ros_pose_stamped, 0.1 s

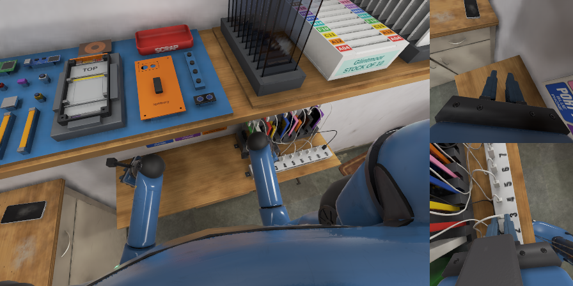R 385 -373 88, 1 -52 -85, -100 0 -1, 15. L 442 231 169, 35 60 -72, 86 -51 0, 22. Base. Camera 95 -18 839, 50 -14 -86, -27 -96 0
right_pose: {position: {x: 0.3853, y: -0.3733, z: 0.0876}, orientation: {x: 0.680, y: -0.682, z: 0.194, w: 0.189}}
right_gripper: {position: 0.0149}
left_pose: {position: {x: 0.4425, y: 0.2308, z: 0.1690}, orientation: {x: -0.806, y: -0.461, z: -0.322, w: 0.186}}
left_gripper: {position: 0.0218}
base: {forward: 0.0000, left: 0.0000, turn_left: 0.000}

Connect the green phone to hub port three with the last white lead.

right_pose: {position: {x: 0.3854, y: -0.3733, z: 0.0804}, orientation: {x: 0.681, y: -0.681, z: 0.194, w: 0.188}}
right_gripper: {position: 0.0000}
left_pose: {position: {x: 0.4430, y: 0.2312, z: 0.1688}, orientation: {x: -0.805, y: -0.460, z: -0.323, w: 0.187}}
base: {forward: 0.0000, left: 0.0001, turn_left: 0.000}
